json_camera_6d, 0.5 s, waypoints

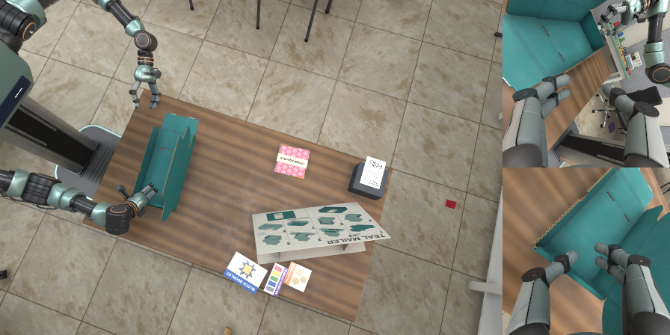R -389 93 1235, 7 -28 96, 79 -57 -23, 25, tips 0 -21 145, 12 20 146, -12 21 146. L -415 -246 1295, -8 98 20, -60 11 -79, 48, tips 0 33 146, 12 -32 147, -12 -32 147. Base. Camera 1327, -1 -24 -97
{"right": {"position": [-0.389, 0.093, 1.235], "rotation": [-0.611, -0.771, -0.181, 0.788, -0.571, -0.230], "gripper": 0.025, "thumb": [0.000, -0.021, 0.145], "index": [0.012, 0.020, 0.146], "middle": [-0.012, 0.021, 0.146]}, "left": {"position": [-0.415, -0.246, 1.295], "rotation": [0.793, 0.182, -0.582, -0.604, 0.111, -0.789], "gripper": 0.048, "thumb": [0.000, 0.033, 0.146], "index": [0.012, -0.032, 0.147], "middle": [-0.012, -0.032, 0.147]}, "base": [0.000, 0.000, 0.000]}

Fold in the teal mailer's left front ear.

{"right": {"position": [-0.432, 0.034, 1.257], "rotation": [-0.077, -0.770, -0.633, 0.986, 0.037, -0.164], "gripper": 0.025, "thumb": [0.000, -0.021, 0.146], "index": [0.012, 0.021, 0.146], "middle": [-0.012, 0.021, 0.146]}, "left": {"position": [-0.449, -0.161, 1.338], "rotation": [0.861, 0.173, -0.478, -0.505, 0.188, -0.842], "gripper": 0.049, "thumb": [0.000, 0.034, 0.146], "index": [0.012, -0.033, 0.147], "middle": [-0.012, -0.033, 0.147]}, "base": [0.000, 0.000, 0.000]}
